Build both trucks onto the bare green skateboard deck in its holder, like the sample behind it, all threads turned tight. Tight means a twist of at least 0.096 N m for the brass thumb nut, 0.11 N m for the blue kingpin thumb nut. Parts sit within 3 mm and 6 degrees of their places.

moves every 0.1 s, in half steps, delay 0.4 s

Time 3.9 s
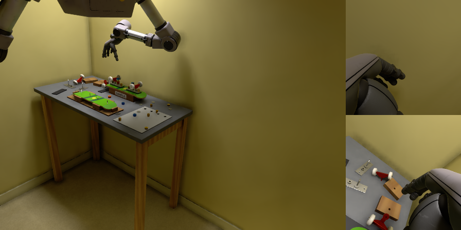C525 R406588632500600500418500557096t515488623i526605624m505606625r484606622l460602603e500548585 L239588518500600500582500443096t515512623i526395624m505394625r484394622l460398603e332554475

hold
Lm500502500
Lm500519499r501511501l500502501
Lm500544485r504542494l505524507
Li500501500m500554462r505562467l511553495
Lm500539457r503548448l512559467
Lm500516471r501520459l507535454
Li500499500r500503479l501508468
Lm500501494r500500492l499498486
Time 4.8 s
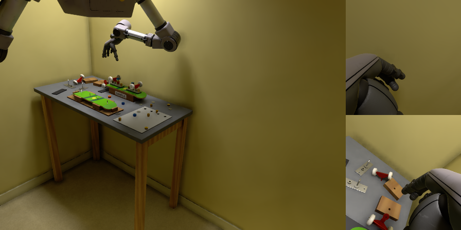C525 R406588632500600500418500557096t515488623i526605624m505606625r484606622l460602603e500548585 L239588518500600500582500443090t515512623i526395624m505418622r486413622l462406607e332554475

Li500502501m500500495l500499494
L508508488500492500500t500497501i499508501
L520524473500478500500t500493501i499511501
L536542453500460500500t500490501i499511500
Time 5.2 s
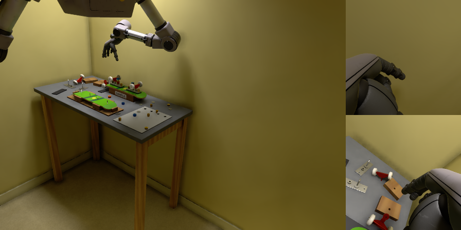C525 R406588632500600500418500557096t515488623i526605624m505606625r484606622l460602603e500548585 L239588518500600500582500443071t515512623i526395624m505457579r489460571l473463566e332554474

L546552438500448500500t500490500i499509497
L553560429500442500500t500490498i499509492
L554562427500440500500t500490493i499509488
L554562427500440500500t500490489i499509488
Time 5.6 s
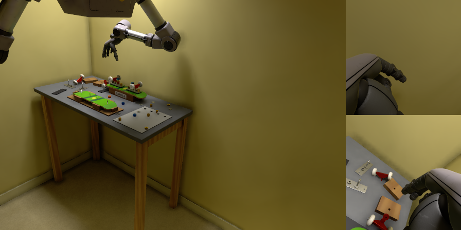C525 R406588632500600500418500557096t515488623i526605624m505606625r484606622l460602603e500548585 L241590516500600500586500448064t515509624i525403626m505457574r489460566l473462560e335555472

L555560429500440500500t500490486i500504493
L553560429500440500500t500496493i500503496
L554564427500438500500t500497497i500500499
L553564425498438501500t500494501i499507498m500500499r500500498l500500499
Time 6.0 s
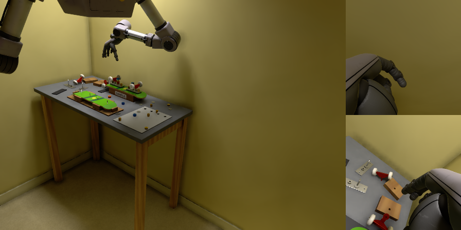C525 R406588632500600500418500557096t515488623i526605624m505606625r484606622l460602603e500548585 L251601502500600500599500485042t515494622i524418617m505457574r489460566l473462560e349561464

L554562427498438501500t500499498i500501500m500500501r500500499l500501500
L549556435500444500500t500497498i500503499m500499500
L542550442500450500500t500501498i500497500m500500501r500500501
L529534457499464498500i500498501
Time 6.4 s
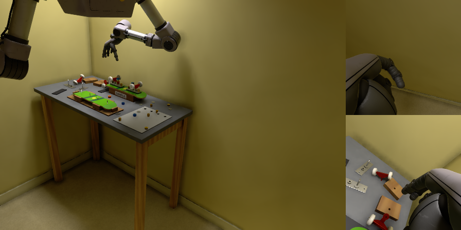C525 R406588632500600500418500557096t515488623i526605624m505606625r484606622l460602603e500548585 L262613487500600501596500527031t515486610i524423610m505457574r489460566l473462560e360564459

L514516480l500499500
Lt500501500
L500500500500500500500
hold
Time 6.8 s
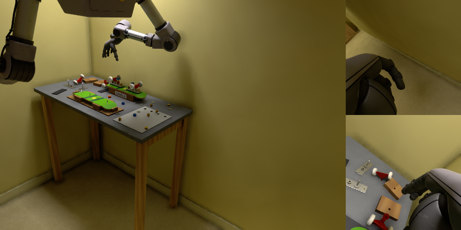C525 R406588632500600500418500557096t515488623i526605624m505606625r484606622l460602603e500548585 L272625473499600500578500563026t516482608i523426609m505456574r489460566l473463560e367565457

hold
B499502496
B496506487
B493512474
B489518461
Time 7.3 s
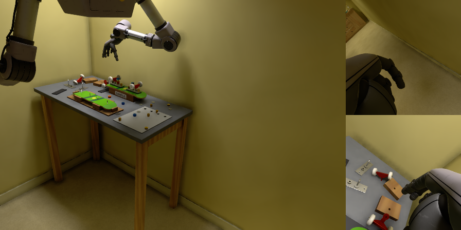C525 R406588632500600500418500557096t515488623i526605624m505606625r484606622l460602603e500548585 L274627471500600500573500569028t515484608i524424610m505457575r489460566l473462560e367565457

B486524449
B483530437
B481534429
B480536423
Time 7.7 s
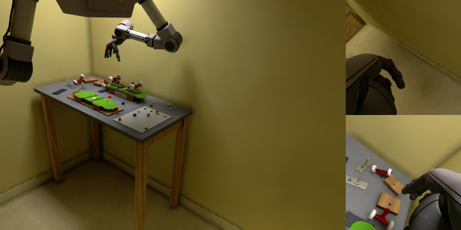C525 R411588629500600500421500561096t515488623i526605624m505606625r484606622l460602603e502548580 L271627474500600500576500565028t515484608i524424610m505457575r489460566l473462560e365565456

B480538420
B479539417
B480537421
B480536423
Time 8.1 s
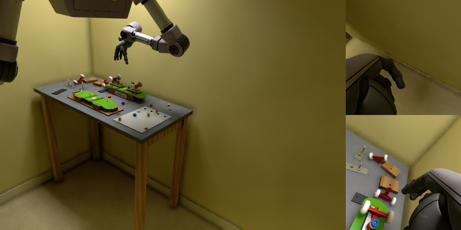C525 R429588615500600500433500574096t515488623i526605624m505606625r484606622l460602603e510548553 L264627488500600500586500550028t515484608i524424610m505457575r489460566l473462560e353565453

B482533429
B484529438
B486525448
B489519460
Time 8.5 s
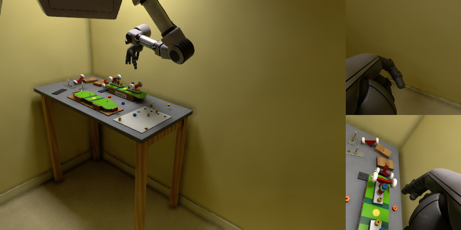C525 R448588593500600500452500588096t515488623i526605624m505606625r484606622l460602603e512548514 L258627507500600500596500529028t515484608i524424610m505457575r489460566l473462560e337565453

B492513472
B497506486
B500500492
B503495487
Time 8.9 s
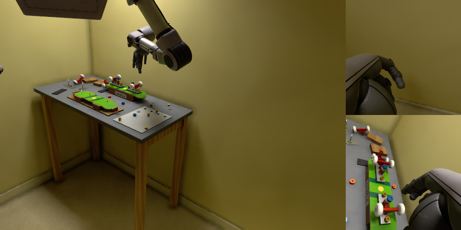C525 R458588574500600500468500595096t515488623i526605624m505606625r484606622l460602603e507548484 L256627522500600500599500513028t515484608i524424610m505457575r489460566l473462560e324565456

B505492473
B507489458
B508486447
B509482437
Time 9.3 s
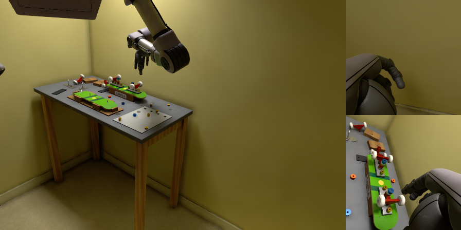C525 R461588570500600500472500596096t515488623i526605624m505606625r484606622l460602603e505548475 L257627528500600500600500508028t515484608i524424610m505457575r489460566l473462560e321565459

B511480429
B512479423
B512478420
B512477420
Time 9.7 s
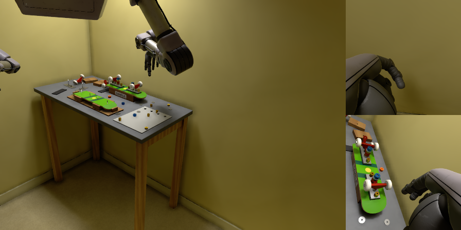C525 R476588567500600500484500599096t515488623i526605624m505606625r484606622l460602603e508548468 L268627549500600500600500496028t515484608i524424610m505457575r489460566l473462560e323565470

B512478423
B511479425
B510481432
B509484442
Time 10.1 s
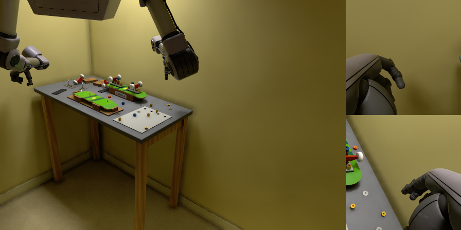C525 R502588555500600500506500600096t515488623i526605624m505606625r484606622l460602603e512548452 L295627583500600500597500474028t515484608i524424610m505457575r489460566l473462560e331565494

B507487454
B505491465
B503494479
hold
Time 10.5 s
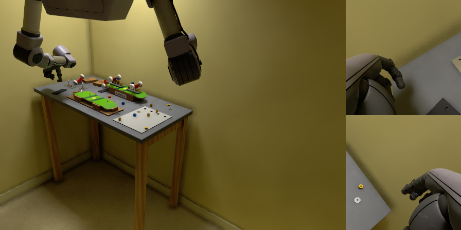C525 R524588540500600500526500597096t515488623i526605624m505606625r484606622l460602603e512548437 L327627609500600500589500455028t515484608i524424610m505457575r489460566l473462560e344565515

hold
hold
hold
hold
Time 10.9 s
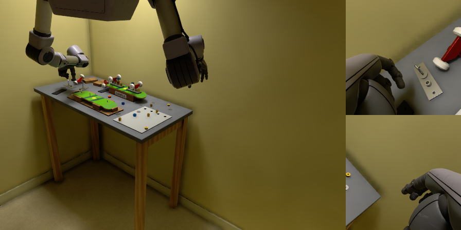C525 R532588532500600500535500594096t515488623i526605624m505606625r484606622l460602603e511548428 L343627618500600500585500447028t515484608i524424610m505457575r489460566l473462560e353565524

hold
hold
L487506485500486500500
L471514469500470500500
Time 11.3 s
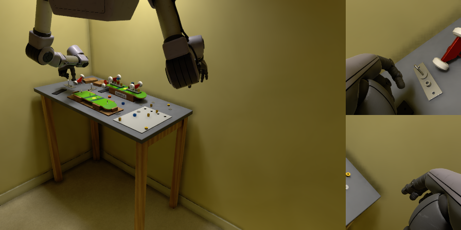C525 R531588532500600500534500594096t515488623i526605624m505606625r484606622l460602603e511548429 L342627618500600500585500447028t515484608i524424610m505457575r489460566l473462560e352565524

L455520452500454500500
L451522446500446500500
L455520452500450502500
L464518461498460502500
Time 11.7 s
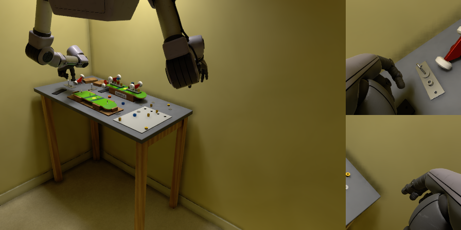C525 R532588532500600500534500594096t515488623i526605624m505606625r484606622l460602603e511548429 L340628616500600500588500453028t515484608i524424610m505457575r489460566l473462560e352564524

L482510480498478500500
L493504493
hold
hold
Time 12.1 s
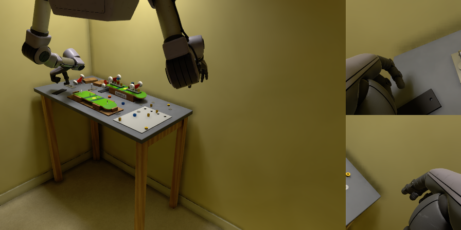C525 R531588532500600500534500594096t515488623i526605624m505606625r484606622l460602603e511548429 L331632606500600501599500485028t515484608i524424610m505457575r489460566l473462560e349564523

L496520502
L494540505
L496542502
L500530502
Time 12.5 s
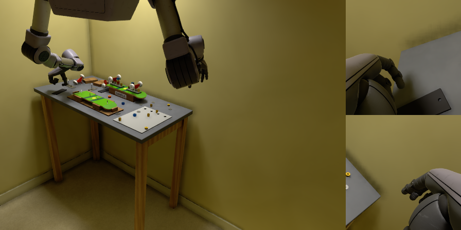C525 R531588532500600500534500594096t515488623i526605624m505606625r484606622l460602603e511548429 L330633604500600500600500491028t515484608i524424610m505457575r489460566l473462560e349563523

L500518500
L500510500
L500504500
L500502500
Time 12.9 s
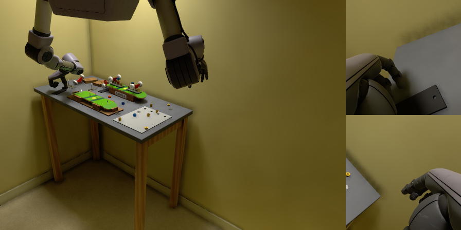C525 R531588532500600500534500594096t515488623i526605624m505606625r484606622l460602603e511548429 L329640605500600499600500491028t515484608i524424610m505457575r489460566l473462560e352564525

hold
hold
hold
L500502500
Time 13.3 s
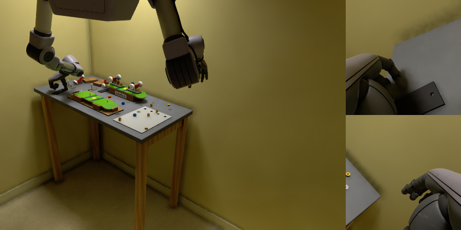C525 R531588532500600500534500594096t515488623i526605624m505606625r484606622l460602603e511548429 L329642605500600500600500491028t515484608i524424610m505457575r489460566l473462560e353564526

L500506500
L500508500
L500508500
L500508500
L500508500
L500506500
L500506500
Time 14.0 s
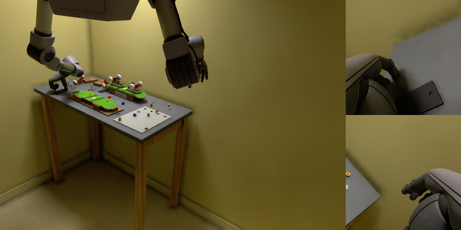C525 R532588532500600500534500594096t515488623i526605624m505606625r484606622l460602603e511548429 L329643605500600500600500491028t515484608i524424610m505457575r489460566l473462560e353565526

L500508500
L502508500
L502498500i500499500
hold
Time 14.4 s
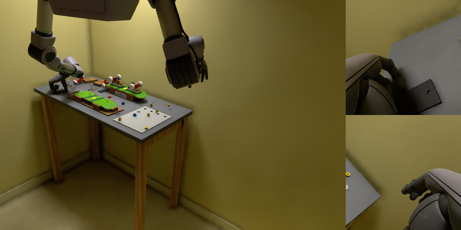C525 R531588532500600500534500594096t515488623i526605624m505606625r484606622l460602603e511548429 L329644605500600500600500491028t515484608i524424610m505457575r489460566l473462560e354565527

L500500500
hold
hold
hold
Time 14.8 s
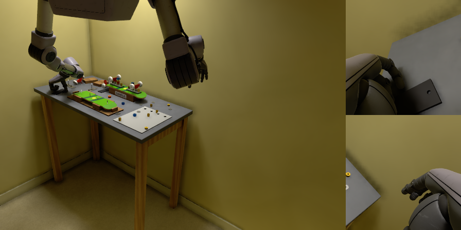C525 R531588532500600500534500594096t515488623i526605624m505606625r484606622l460602603e511548429 L329645605500600500600500491028t515484608i524424609m505457575r489460566l473462560e354565527

Lt500495500i500502500
Lt500493500i499505500
hold
Li500505500
Li500505500
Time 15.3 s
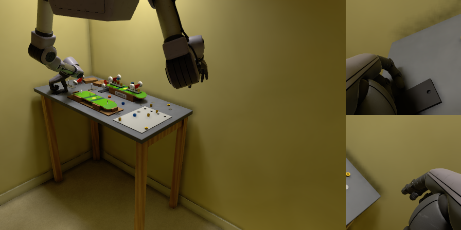C525 R531588532500600500534500594096t515488623i526605624m505606625r484606622l460602603e511548429 L329645605500600500600500491028t515484608i524424609m505457575r489460566l473462560e354565527

Lt500499500i500505500
Lt500501500i500501500m500500499
L500502498t501498499i500502499m500500497r500500498l500500498
Lr500500497
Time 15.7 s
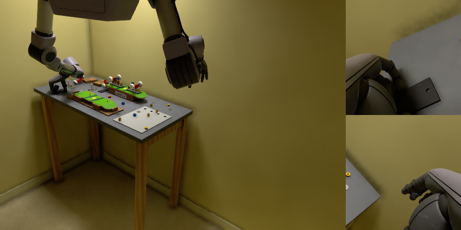C525 R531588532500600500534500594096t515488623i526605624m505606625r484606622l460602603e511548429 L329645605500600500600500491019t515477608i523430609m505457575r489460566l473462560e354565527

Lt501495499i500504499m500500497r500500497l500500497
Lt500496499m500500497r500500497
L500502500m500500497r500500497l500500498
Lm500500497r500500497l500500498
Lm500500497r500500497l500500498
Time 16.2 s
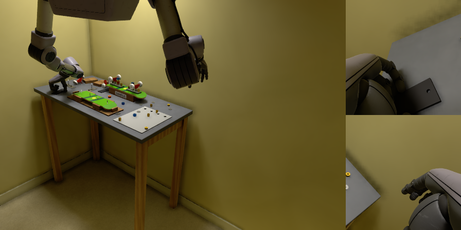C525 R531588532500600500534500594096t515488623i526605624m505606625r484606622l460602603e511548429 L329645605500600500600500491018t516477608i523431609m505457572r489460564l473462558e354565527

hold
Lm500500497r500499498l500499498
hold
hold
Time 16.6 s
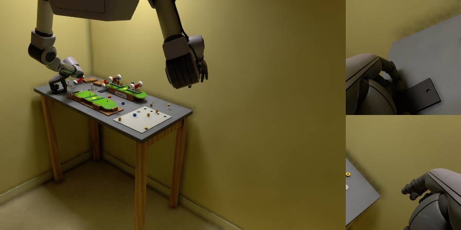C525 R531588532500600500534500594096t515488623i526605624m505606625r484606622l460602603e511548429 L329645605500600500600500491018t515477608i523432609m505456569r489460560l473462555e354565527

L500494500t500497500m500499499r500498499l500499499
L502484498
L502464498500504500500t501496499i500505498r500499500
L506446497500510500500
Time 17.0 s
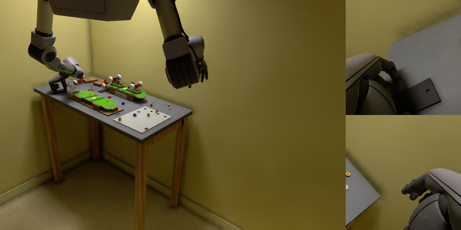C525 R531588532500600500534500594096t515488623i526605624m505606625r484606622l460602603e511548429 L329645605500600500600500491018t515477608i523431609m505456565r488459558l473461553e354565527

L519436492500524500500
L539438482500540500500
L552458475500556500500
L558478473500564500500
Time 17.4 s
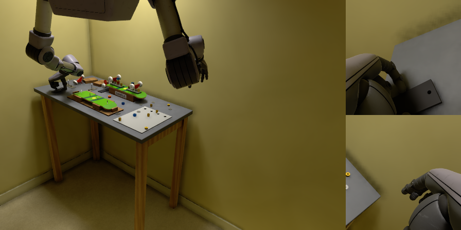C525 R532588532500600500534500594096t515488623i526605624m505606625r484606622l460602603e511548429 L329640605500600500599500490018t515477608i523432609m505456564r488457557l472460552e352564525

L558492473500564500500
L560494472500566500500
L562496472500568500500
L562496472500568498500
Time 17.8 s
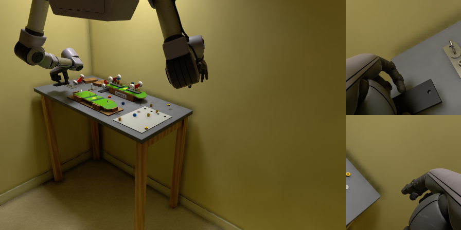C525 R531588532500600500534500594096t515488623i526605624m505606625r484606622l460602603e511548429 L337629601500600500592500460018t515477608i523432609m505456564r488458557l472460552e347563513

L560496470500566498500
L560496472500566498500
L560496472500566498500
L560496472500566498500
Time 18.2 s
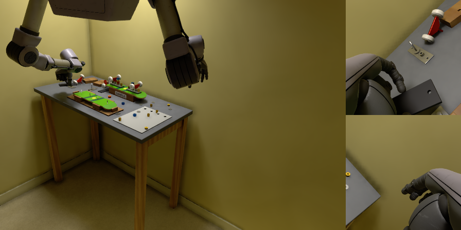C525 R531588532500600500534500594096t515488623i526605624m505606625r484606622l460602603e511548429 L349628596499600500564501423018t515477608i523432609m505456564r488458557l472460552e347561500

L560496472502566498500
L560496472502566498500
L560498472500566498500
L558502475500564498500
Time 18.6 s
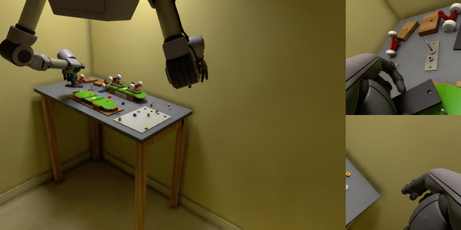C525 R532588532500600500534500594096t515488623i526605624m505606625r484606622l460602603e511548429 L361627590499600500523500403018t515477608i523432609m505456564r488458557l472460552e347559490

L546512480500552498500
L533520485500538498500
L517516492498520498500
L508508497
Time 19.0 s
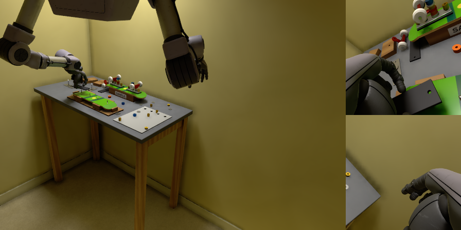C525 R531588532500600500534500594096t515488623i526605624m505606625r484606622l460602603e511548429 L373626584499600501477500403018t515477608i523432609m505456564r488458557l472460552e348557485

hold
hold
hold
L500500500500502498500
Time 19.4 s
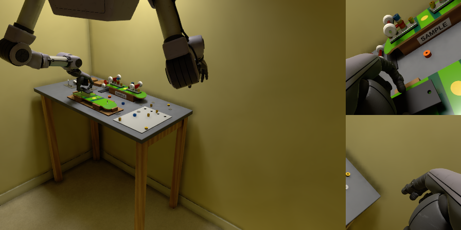C525 R531588532500600500534500594096t515488623i526605624m505606625r484606622l460602603e511548429 L379629581500600500456500410018t515477608i523432609m505456564r488458557l472460552e349557485

L502500500498502496500
L502502500
L502504500
L500508500
L500508500
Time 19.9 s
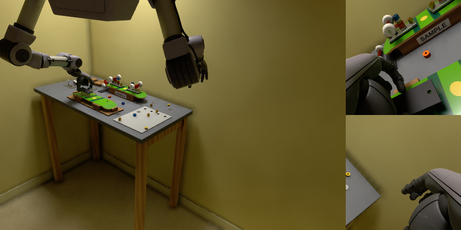C525 R532588532500600500534500594096t515488623i526605624m505606625r484606622l460602603e511548429 L379629581501600500455500411018t515477608i523432609m505456564r488458557l472460552e348557486

L500508500
L500508500
hold
hold
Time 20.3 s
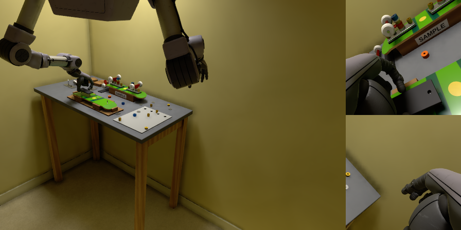C525 R532588532500600500534500594096t515488623i526605624m505606625r484606622l460602603e511548429 L379630581502600499455500411018t515477608i523432609m505456564r488458557l472460552e348557486

hold
L500502500
L500506500t500495499i500504499
L500508500
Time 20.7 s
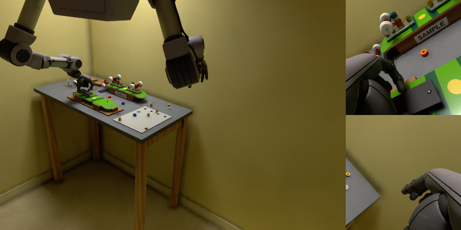C525 R531588532500600500534500594096t515488623i526605624m505606625r484606622l460602603e511548429 L379631581502600499455500411018t515477608i523432609m505456564r488458557l472460552e348558486

L500508500
L500508500
L500510498
L500510498
L500510500
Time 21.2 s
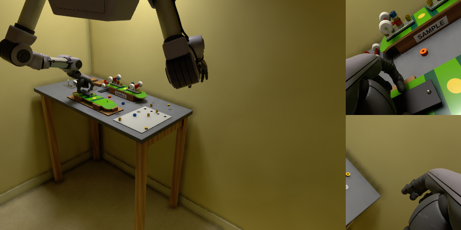C525 R531588532500600500534500594096t515488623i526605624m505606625r484606622l460602603e511548429 L379632581502600499455500411018t515477609i523432610m505456564r488458557l472460552e349558486

hold
L500504500
hold
hold
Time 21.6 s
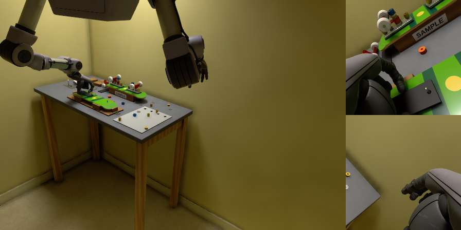C525 R531588532500600500534500594096t515488623i526605624m505606625r484606622l460602603e511548429 L379634581502600499455500411018t515476609i523432610m505456564r488458557l472460552e350558487

Lt500498499i500502499
Lt500500501i500501500
Lt500501500i500499500
hold
Lt500502500i500498500
Lt500502500i500498500
Lt500505500i500494500
Lt501506500i501493500m500501505r500502504l500501503
Lt501504500m500501507r500502506l500501504
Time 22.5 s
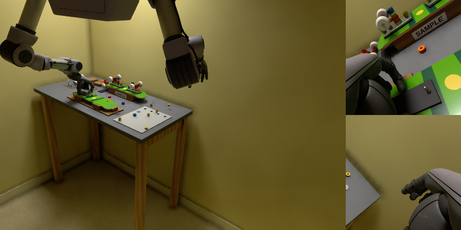C525 R531588532500600500534500594096t515488623i526605624m505606625r484606622l460602603e511548429 L379635581502600499455500411019t515477609i523431610m505456564r488458557l472460552e350558487

Li500498500m500501507r500502506l500501505
Lm500500505r500500504l500501504
Lr500500503l500501503
L500486500
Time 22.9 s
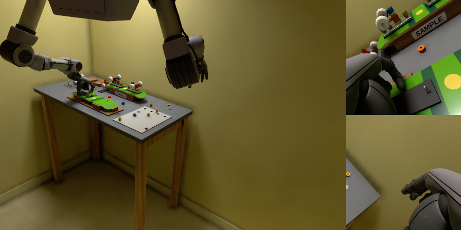C525 R531588532500600500534500594096t515488623i526605624m505606625r484606622l460602603e511548429 L379635581502600499455500411026t515482609i523425610m505456565r488458558l472461553e350558487

L500460500m500500501
L497448514498488498500
L495456537495468494500
L493474559495450490500
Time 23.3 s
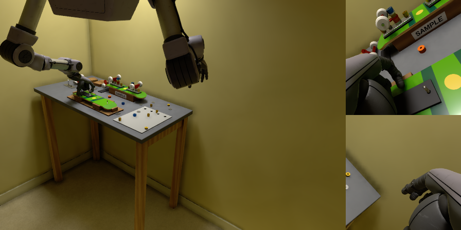C525 R531588532500600500534500594096t515488623i526605624m505606625r484606622l460602603e511548429 L379635581502600499455500411029t516484609i524423610m505457573r489460565l473462559e350558487

L492490565495442488500
L492500567497440486500
L492502567499438486500
L492502563499442488500
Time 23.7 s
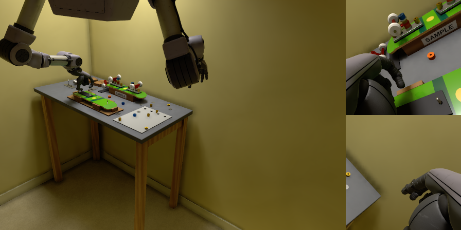C525 R531588532500600500534500594096t515488623i526605624m505606625r484606622l460602603e511548429 L379627584504600498464499407029t516484609i524423610m505457574r489460566l473462559e348558487

L493502555501448490500
L496502541501462492500
L498502520502480496500
hold
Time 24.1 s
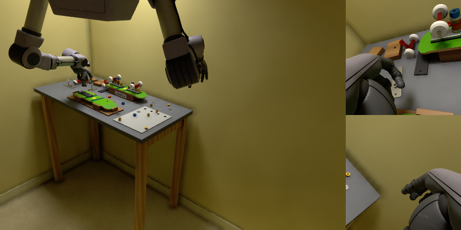C525 R531588532500600500534500594096t515488623i526605624m505606625r484606622l460602603e511548429 L378626598514599499505498400029t516484609i524423610m505457574r489460566l473462559e354563496

hold
hold
B499496500
B496483500
